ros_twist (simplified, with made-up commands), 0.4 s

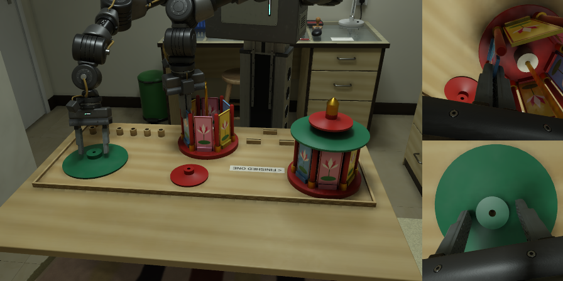R 755 -256 43, 32 14 -94, 42 -91 0, 62. L 596 -31 125, 0 0 -100, -72 70 0, 3. Base. Camera 1472 455 595, -79 -37 -49, -40 91 -4

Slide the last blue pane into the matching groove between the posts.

right_twist: {linear: {x: 0.000, y: 0.000, z: -0.006}, angular: {x: 0.00, y: 0.00, z: 0.00}}
right_gripper: {position: 0.062}
left_twist: {linear: {x: 0.000, y: 0.000, z: -0.008}, angular: {x: 0.00, y: 0.00, z: 0.00}}
left_gripper: {position: 0.000}
cmd_vel: {linear: {x: 0.000, y: 0.000}, angular: {z: 0.000}}
